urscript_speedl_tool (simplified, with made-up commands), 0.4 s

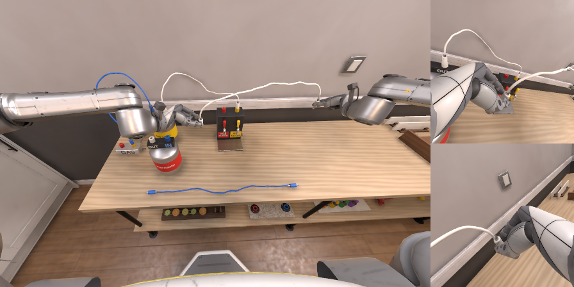R 479 362 591, -46 54 70, 84 0 55, 6, tips 15 32 135, 18 60 136, 7 49 67, -11 47 60. L -65 356 448, 83 54 12, 14 0 -99, 4, tips 16 -37 134, 17 -65 135, 7 -49 67, -11 -47 59. Base. Camera 664, 0 73 68, 100 0 0

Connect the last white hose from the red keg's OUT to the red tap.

right: speedl(in_tool([0.000, 0.000, 0.000, 0.00, 0.00, 0.00]), a=5)
right: rq_move(255)
right: set_thumb([0.000, 0.000, 0.000])
right: set_index([0.000, 0.000, 0.000])
right: set_middle([0.000, 0.000, 0.000])
right: set_ring([0.000, 0.000, 0.000])
left: speedl(in_tool([0.000, 0.000, 0.000, 0.00, 0.00, 0.00]), a=5)
left: rq_move(255)
left: set_thumb([0.000, 0.000, 0.000])
left: set_index([0.000, 0.000, 0.000])
left: set_middle([0.000, 0.000, 0.000])
left: set_ring([0.000, 0.000, 0.000])
set_base([-0.026, 0.309, -0.007])
